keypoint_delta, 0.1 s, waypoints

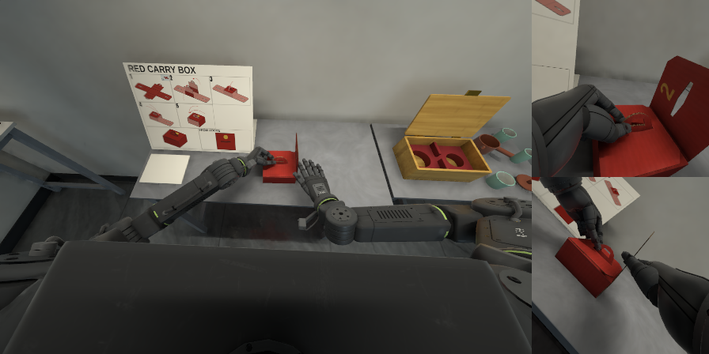R 131 538 246, -7 93 37, -16 -38 91, 25, tips 47 87 63, 22 120 82, 4 129 86, -15 121 82, -33 103 71. L 26 531 347, 82 57 4, 5 0 -100, 0, tips 14 -35 104, 14 -45 105, 5 -37 53, -8 -36 47, -18 -35 43. Base. Camera 1376, 0 88 47, 100 0 0

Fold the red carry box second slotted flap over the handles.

R499501502498498504499501496t499501500i500501498m500500500r500499500l500500500 L499501497503498501502496510t501486494i503515493m500501500r500500500l500500500 B500500500
